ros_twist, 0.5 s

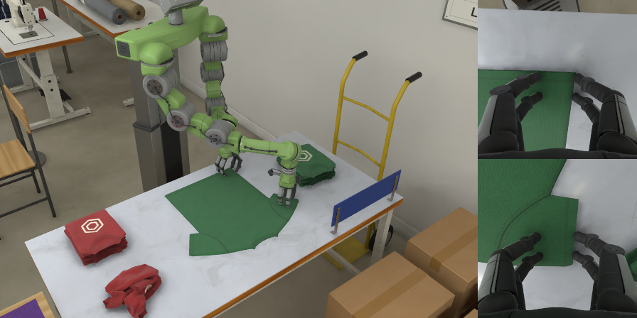R 612 -63 16, 0 -1 -100, -16 99 -1, 50, tips 18 -33 147, 18 33 146, -18 33 146, -18 -33 146. L 278 -6 16, 0 -1 -100, 39 92 0, 49, tips 18 33 147, 18 -33 146, -18 -33 146, -18 33 147. Base. Camera 1240 -1530 1322, -42 71 -57, 86 51 -1

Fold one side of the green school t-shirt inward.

right_twist: {linear: {x: 0.002, y: -0.010, z: 0.000}, angular: {x: 0.00, y: 0.00, z: 0.00}}
right_gripper: {position: 0.034}
right_thumb: {thumb_x: 0.000, thumb_y: 0.019, thumb_z: -0.001}
right_index: {index_x: 0.000, index_y: -0.016, index_z: -0.001}
right_middle: {middle_x: 0.000, middle_y: -0.015, middle_z: -0.001}
right_ring: {ring_x: 0.000, ring_y: 0.014, ring_z: -0.001}
left_twist: {linear: {x: -0.004, y: -0.009, z: 0.001}, angular: {x: 0.00, y: 0.00, z: 0.00}}
left_gripper: {position: 0.033}
left_thumb: {thumb_x: 0.000, thumb_y: -0.021, thumb_z: 0.000}
left_index: {index_x: 0.000, index_y: 0.016, index_z: 0.000}
left_middle: {middle_x: 0.000, middle_y: 0.017, middle_z: 0.000}
left_ring: {ring_x: 0.000, ring_y: -0.017, ring_z: 0.000}
cmd_vel: {linear: {x: 0.000, y: 0.000}, angular: {z: 0.000}}
